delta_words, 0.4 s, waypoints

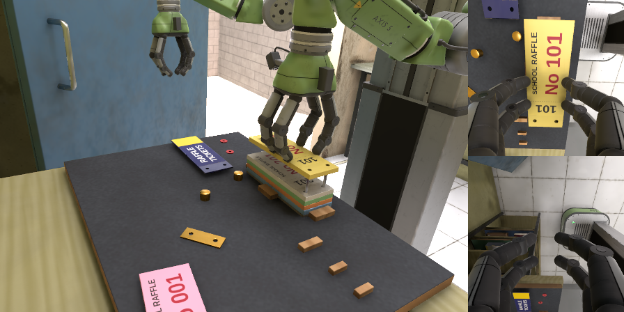R -154 219 979, 7 99 -12, 83 0 55, 23, tips 18 -20 147, 18 20 147, -18 20 147, -18 -20 147. L 112 229 527, 0 100 -1, 86 1 51, 41, tips 19 28 146, 18 -29 146, -18 -29 146, -18 31 146. Base. Camera 1235, 2 43 90, 100 -6 0

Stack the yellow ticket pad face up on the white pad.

R right 0t500500500i500500500m500500500r500500500 L down 24 away 1 tipaway 0 close 15t500489497i500519495m500520494r500478494 B500500500
